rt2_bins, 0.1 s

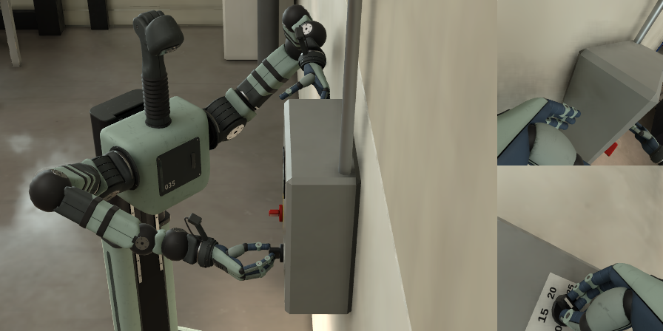R 613 -155 1254, 46 87 20, 85 -37 -38, 11, tips 14 28 104, 20 52 106, 4 52 106, -11 49 102. L 453 113 1434, 3 -89 -46, -93 -19 30, 81, tips 13 10 103, 18 -89 104, 3 -89 105, -11 -90 102. Camera 1573 -1109 2381, -61 57 -56, 69 72 -1

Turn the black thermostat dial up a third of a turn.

0 121 120 128 128 128 128 214 128 126 128 128 130 128 128 130 128 128 130 128 128 128 128 128 128 128 0 128 128 128 128 128 128 128 128 128 128 128 128
